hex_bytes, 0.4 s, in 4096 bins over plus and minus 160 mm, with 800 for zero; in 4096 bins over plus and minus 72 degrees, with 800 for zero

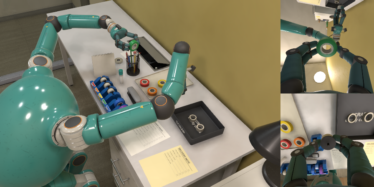R 176 854 953, 0 100 1, 39 1 -92, 25, tips 0 -21 144, 12 21 146, -12 21 146. L -40 688 1102, 63 11 -77, 77 2 63, 46, tips 0 32 145, 12 -32 146, -12 -31 147. Base. Camera 985, 0 68 74, 100 0 0

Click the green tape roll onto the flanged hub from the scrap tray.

88489A833800800800E9F800800800800800800800800800800800800800800800C01800800800800800800800800800800800800
